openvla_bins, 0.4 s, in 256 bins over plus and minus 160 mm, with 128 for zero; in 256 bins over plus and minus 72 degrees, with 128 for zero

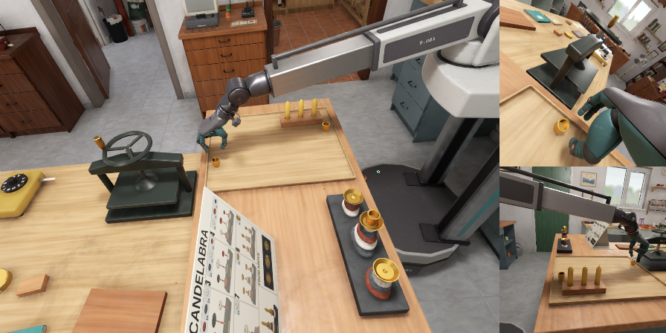R -128 -71 984, 10 69 72, -99 13 1, 42, tips 15 19 122, 24 76 122, 6 76 123, -8 31 79, -18 32 71. Base. Camera 1532, -9 -69 -72

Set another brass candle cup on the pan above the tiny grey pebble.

125 127 131 128 127 127 114 128 128 128 128 128 128 128 128 128 128 128 128 128 128 128 128 128 128
